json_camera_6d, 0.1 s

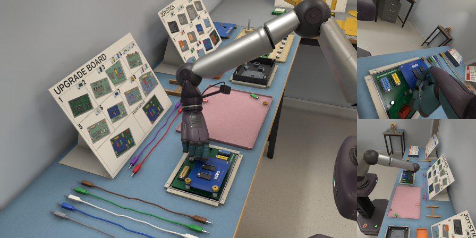R 64 110 997, 3 82 57, 12 56 -82, 3, tips 18 33 105, 19 59 108, 7 43 71, -10 40 63, -21 39 57. Base. Camera 693, -3 -82 -57
{"arm": {"position": [0.064, 0.110, 0.997], "rotation": [0.992, -0.093, 0.081, 0.120, 0.563, -0.818], "gripper": 0.003, "thumb": [0.018, 0.033, 0.105], "index": [0.019, 0.059, 0.108], "middle": [0.007, 0.043, 0.071], "ring": [-0.010, 0.040, 0.063], "little": [-0.021, 0.039, 0.057]}, "base": [0.000, 0.000, 0.000]}

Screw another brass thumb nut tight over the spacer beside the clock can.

{"arm": {"position": [0.065, 0.111, 0.997], "rotation": [0.993, -0.094, 0.077, 0.117, 0.564, -0.817], "gripper": 0.000, "thumb": [0.018, 0.038, 0.104], "index": [0.019, 0.051, 0.104], "middle": [0.007, 0.043, 0.069], "ring": [-0.010, 0.040, 0.061], "little": [-0.021, 0.040, 0.055]}, "base": [0.000, 0.000, 0.000]}
